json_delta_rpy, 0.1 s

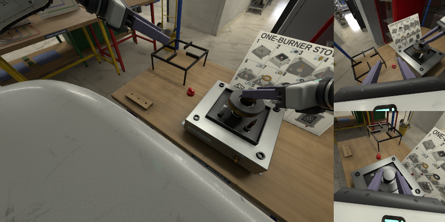R 530 9 1007, 41 58 -70, 81 -58 -1, 45. L 456 338 1116, 73 -38 -56, -46 -89 0, 59. Base. Camera 127 46 1301, 46 37 -81, 63 -78 0

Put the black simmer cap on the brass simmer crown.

{"right": {"position": {"x": 0.0, "y": 0.1, "z": -2.4}, "grip": 0.27}}
